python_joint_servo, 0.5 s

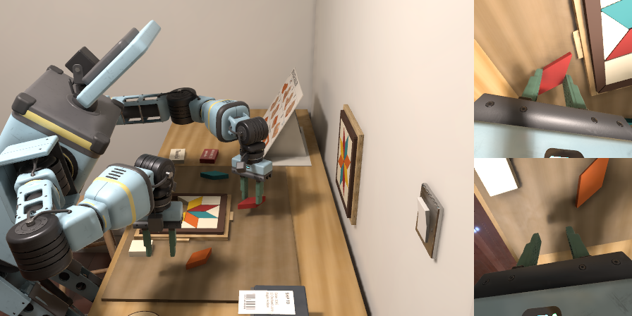R joints 134 81 -91 137 99 -96 -29, 352 -340 900, 1 0 -100, 100 -9 1, 46. L joints 130 -6 -97 52 -79 89 -73, 599 -49 884, 0 0 -100, -77 63 0, 38. Torso joints 322. Base. Camera 461 -1446 1600, 6 92 -39, 100 -7 -1
right.servo_j([2.347, 1.421, -1.582, 2.392, 1.727, -1.675, -0.500])
right.gripper.move(0.046)
left.servo_j([2.275, -0.098, -1.701, 0.900, -1.382, 1.545, -1.269])
left.gripper.move(0.038)
torso.move(0.322)
base.move(0.000, 0.000, 0.000)

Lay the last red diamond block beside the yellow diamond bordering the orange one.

right.servo_j([2.345, 1.421, -1.583, 2.392, 1.725, -1.674, -0.500])
left.servo_j([2.344, 0.050, -1.679, 1.469, -1.353, 1.495, -0.950])
left.gripper.move(0.028)
